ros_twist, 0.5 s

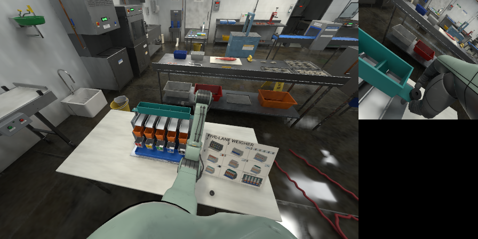R 538 -478 317, 0 0 -100, 71 -70 0, 18, tips 18 29 149, 22 79 150, 9 54 84, -13 51 75. Base. Head -33 45. Camera 98 -45 881, 59 -39 -71, -55 -83 0

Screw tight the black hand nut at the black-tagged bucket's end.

twist: {linear: {x: 0.000, y: 0.000, z: -0.001}, angular: {x: 0.00, y: 0.00, z: 0.00}}
gripper: {position: 0.000}
thumb: {thumb_x: -0.015, thumb_y: 0.035, thumb_z: -0.001}
index: {index_x: 0.017, index_y: -0.032, index_z: -0.004}
middle: {middle_x: 0.000, middle_y: 0.000, middle_z: 0.000}
ring: {ring_x: 0.000, ring_y: 0.000, ring_z: 0.000}
cmd_vel: {linear: {x: 0.000, y: 0.000}, angular: {z: 0.000}}
head: {pan: 0.00, tilt: 0.00}
